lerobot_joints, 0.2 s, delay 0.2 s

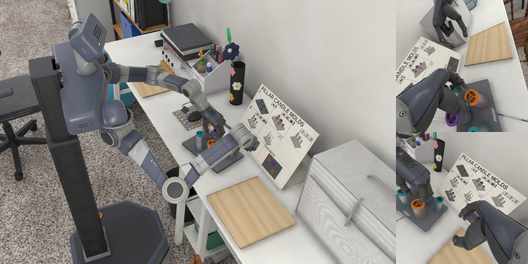R joints 55 65 -58 78 81 -81 -14, 553 -268 202, -13 22 -97, 87 50 0, 48, tips 15 15 124, 24 78 125, 7 79 125, -10 40 66, -22 40 59. L joints 12 67 -74 85 54 -67 17, 504 -89 154, 0 0 -100, -63 77 0, 28, tips 15 -26 124, 24 -68 126, 6 -68 125, -10 -40 66, -21 -39 59. Torso joints 522. Base. Camera -19 -1336 1323, 26 72 -65, 94 -35 -1
{"right_j1.pos": 55.1, "right_j2.pos": 64.8, "right_j3.pos": -57.7, "right_j4.pos": 77.9, "right_j5.pos": 80.6, "right_j6.pos": -81.3, "right_j7.pos": -13.6, "right_grip.pos": 50, "right_thumb_x.pos": 15.0, "right_thumb_y.pos": 15.4, "right_thumb_z.pos": 124.3, "right_index_x.pos": 23.8, "right_index_y.pos": 77.7, "right_index_z.pos": 125.0, "right_middle_x.pos": 6.8, "right_middle_y.pos": 78.8, "right_middle_z.pos": 125.5, "right_ring_x.pos": -9.7, "right_ring_y.pos": 40.4, "right_ring_z.pos": 65.6, "right_little_x.pos": -21.6, "right_little_y.pos": 39.6, "right_little_z.pos": 59.0, "left_j1.pos": 11.6, "left_j2.pos": 66.8, "left_j3.pos": -73.8, "left_j4.pos": 85.0, "left_j5.pos": 53.8, "left_j6.pos": -67.3, "left_j7.pos": 17.3, "left_grip.pos": 29, "left_thumb_x.pos": 14.7, "left_thumb_y.pos": -25.5, "left_thumb_z.pos": 124.3, "left_index_x.pos": 24.0, "left_index_y.pos": -68.4, "left_index_z.pos": 125.6, "left_middle_x.pos": 6.0, "left_middle_y.pos": -68.2, "left_middle_z.pos": 124.9, "left_ring_x.pos": -9.7, "left_ring_y.pos": -40.2, "left_ring_z.pos": 65.8, "left_little_x.pos": -21.4, "left_little_y.pos": -39.2, "left_little_z.pos": 59.3, "t1.pos": 521.5, "forward.pos": 0.0, "left.pos": 0.0, "turn_left.pos": 0.0}

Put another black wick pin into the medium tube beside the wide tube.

{"right_j1.pos": 55.1, "right_j2.pos": 64.8, "right_j3.pos": -57.7, "right_j4.pos": 77.9, "right_j5.pos": 80.6, "right_j6.pos": -81.3, "right_j7.pos": -13.6, "right_grip.pos": 50, "right_thumb_x.pos": 14.9, "right_thumb_y.pos": 15.7, "right_thumb_z.pos": 124.2, "right_index_x.pos": 23.7, "right_index_y.pos": 77.4, "right_index_z.pos": 125.0, "right_middle_x.pos": 6.8, "right_middle_y.pos": 78.8, "right_middle_z.pos": 125.5, "right_ring_x.pos": -9.8, "right_ring_y.pos": 40.5, "right_ring_z.pos": 65.2, "right_little_x.pos": -21.4, "right_little_y.pos": 39.6, "right_little_z.pos": 59.1, "left_j1.pos": 11.3, "left_j2.pos": 67.5, "left_j3.pos": -73.2, "left_j4.pos": 85.0, "left_j5.pos": 54.4, "left_j6.pos": -68.0, "left_j7.pos": 17.3, "left_grip.pos": 29, "left_thumb_x.pos": 14.8, "left_thumb_y.pos": -25.2, "left_thumb_z.pos": 124.3, "left_index_x.pos": 24.0, "left_index_y.pos": -68.8, "left_index_z.pos": 125.6, "left_middle_x.pos": 6.0, "left_middle_y.pos": -68.3, "left_middle_z.pos": 124.9, "left_ring_x.pos": -9.7, "left_ring_y.pos": -40.2, "left_ring_z.pos": 65.5, "left_little_x.pos": -21.2, "left_little_y.pos": -39.3, "left_little_z.pos": 59.3, "t1.pos": 521.5, "forward.pos": -0.1, "left.pos": 0.0, "turn_left.pos": 0.0}
